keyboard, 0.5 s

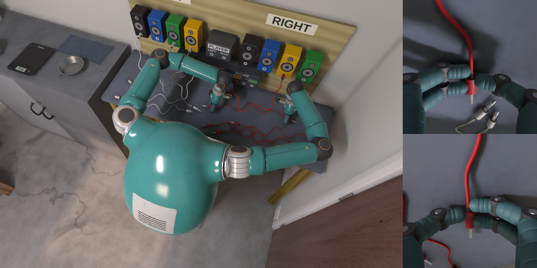R 463 1112 666, 17 98 -9, 53 -2 85, 5, tips 0 -13 129, 12 7 130, -12 11 131. L 62 1112 741, -19 98 3, -18 0 -98, 5, tips 0 13 129, 12 -7 130, -12 -9 131. Base. Camera 1978, 1 89 46, 100 -1 0

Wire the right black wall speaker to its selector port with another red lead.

R> a10 r57 s26 q6 x5 thumb 0 -3 2 index 0 3 2 middle 0 3 2 L> a4 r46 s21 k1 e7 x5 thumb 0 3 2 index 0 -1 1 middle 0 -1 1
